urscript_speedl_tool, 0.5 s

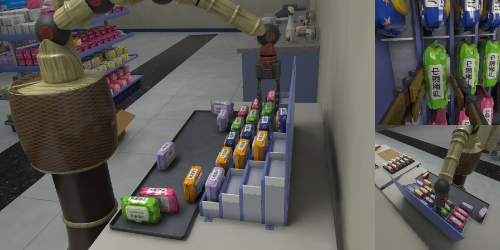R 273 503 1263, 0 100 0, -95 0 30, 44. Base. Camera 678, -4 40 92, 100 10 0

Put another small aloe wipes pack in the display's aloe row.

speedl(in_tool([-0.002, -0.001, 0.002, 0.00, 0.00, 0.00]), a=5)
rq_move(141)
set_base([0.000, 0.000, 0.000])
